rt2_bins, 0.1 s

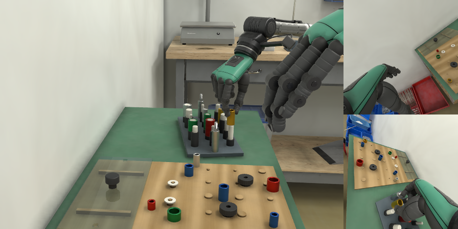R 465 -242 931, 1 0 -100, 75 66 0, 6, tips 15 33 124, 15 62 125, 7 45 63, -10 42 56, -22 42 51. L 440 295 1095, 0 1 -100, -100 1 0, 96, tips 15 12 123, 21 -106 124, 4 -106 125, -13 -107 122, -28 -104 102. Base. Camera 603 702 1227, 1 -95 -31, -100 -1 1

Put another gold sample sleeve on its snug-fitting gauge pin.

0 127 125 127 128 128 128 255 129 127 129 128 129 129 128 128 128 128 128 128 128 128 128 128 128 128 128 128 128 0 128 128 128 128 128 128 128 128 128 128 128 128 128 128 128 128 128 128
